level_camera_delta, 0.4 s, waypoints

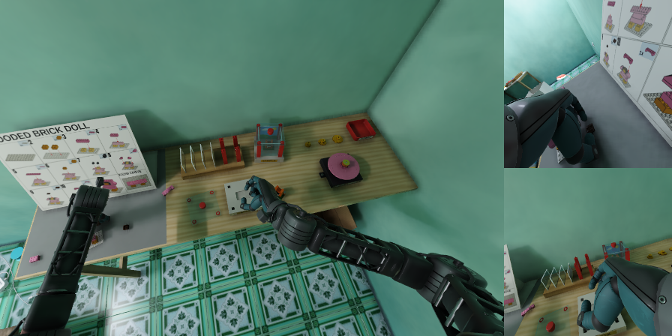R -27 596 246, -73 67 15, 21 0 98, 13, tips 18 27 106, 18 67 108, 7 43 74, -10 40 66. L -567 753 196, 0 100 0, 94 0 34, 15, tips 17 -26 106, 17 -68 108, 7 -43 74, -10 -40 66. Base. Head -13 60. Camera 1516, 0 87 50, 100 0 0

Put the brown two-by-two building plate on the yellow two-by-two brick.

R500500500500500500501t500499500m500500500r500500500 L500509500500499500501t500500500m500500500 B500500500
